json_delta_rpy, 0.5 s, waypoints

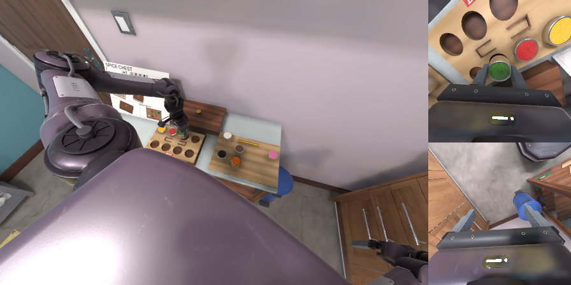R 395 -429 104, 0 0 -100, 0 100 0, 110. L 352 482 70, 0 0 -100, 23 97 0, 49. Base. Head 40 58. Camera 107 46 726, 40 33 -85, 64 -77 0

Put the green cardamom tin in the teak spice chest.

{"right": {"position": {"x": -0.3, "y": 0.1, "z": 0.0}}, "left": {"position": {"x": 0.5, "y": -2.4, "z": 0.5}, "rotation": {"roll": 0.1, "pitch": 0.0, "yaw": 0.0}, "grip": 0.35}, "base": {"forward": 0.1, "left": -0.1, "turn_left": 0.0}}
